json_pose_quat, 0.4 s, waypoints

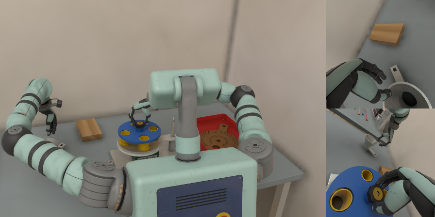R 527 26 165, 0 0 -100, 60 80 0, 32, tips 5 17 103, 21 61 105, 6 63 105. L 633 367 106, -36 11 -93, -89 27 37, 22, tips 13 -23 104, 20 -57 105, 5 -56 105. Base. Camera -572 301 812, 84 -28 -45, -29 -95 5
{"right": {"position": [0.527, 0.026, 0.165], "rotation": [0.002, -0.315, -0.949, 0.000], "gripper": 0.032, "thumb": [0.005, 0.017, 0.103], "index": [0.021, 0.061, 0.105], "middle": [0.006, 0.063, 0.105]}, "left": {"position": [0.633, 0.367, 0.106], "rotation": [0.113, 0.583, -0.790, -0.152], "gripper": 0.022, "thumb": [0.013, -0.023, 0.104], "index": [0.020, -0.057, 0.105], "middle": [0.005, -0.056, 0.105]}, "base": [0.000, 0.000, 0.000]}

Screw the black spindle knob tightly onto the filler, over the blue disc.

{"right": {"position": [0.528, 0.026, 0.166], "rotation": [-0.001, -0.387, -0.922, 0.000], "gripper": 0.018, "thumb": [0.024, 0.041, 0.096], "index": [0.018, 0.050, 0.102], "middle": [0.004, 0.050, 0.101]}, "left": {"gripper": 0.021, "thumb": [0.013, -0.022, 0.104], "middle": [0.005, -0.057, 0.104]}, "base": [0.000, 0.001, 0.000]}
